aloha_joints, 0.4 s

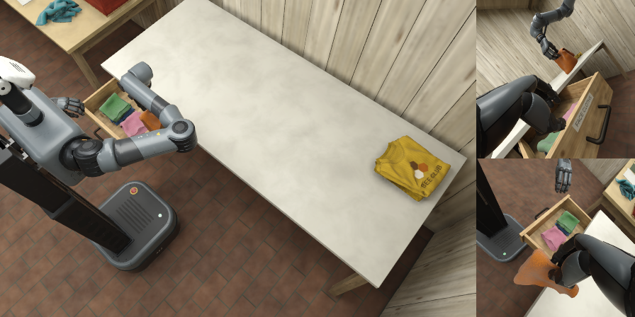R joints 75 52 -75 126 89 -74 -9, 407 -25 971, 0 -43 -91, -14 90 -42, 7, tips 17 37 123, 25 61 124, 6 60 124, -13 55 121. L joints -13 108 -82 128 51 61 -20, 204 317 837, 40 -39 -83, -58 59 -56, 32, tips 17 -22 123, 26 -70 125, 6 -71 125, -15 -71 121. Torso joints 682. Base. Camera 57 -928 2230, 30 32 -90, 67 -75 -4
[-0.227, 1.891, -1.423, 2.233, 0.888, 1.064, -0.342, 0.33, 0.017, -0.022, 0.123, 0.026, -0.070, 0.125, 0.006, -0.071, 0.125, -0.015, -0.071, 0.121, 1.308, 0.908, -1.302, 2.193, 1.558, -1.291, -0.165, 0.07, 0.017, 0.037, 0.123, 0.025, 0.061, 0.124, 0.006, 0.060, 0.124, -0.013, 0.055, 0.121, 0.682, 0.000, 0.000, 0.000]

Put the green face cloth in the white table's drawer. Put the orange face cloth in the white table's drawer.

[-0.279, 1.786, -1.461, 2.244, 0.992, 1.159, -0.495, 0.33, 0.017, -0.022, 0.123, 0.026, -0.070, 0.125, 0.006, -0.071, 0.125, -0.015, -0.071, 0.121, 1.350, 0.679, -1.355, 2.088, 1.502, -1.322, -0.046, 0.00, 0.019, 0.052, 0.117, 0.024, 0.051, 0.121, 0.006, 0.056, 0.122, -0.013, 0.055, 0.121, 0.682, 0.000, 0.000, 0.000]
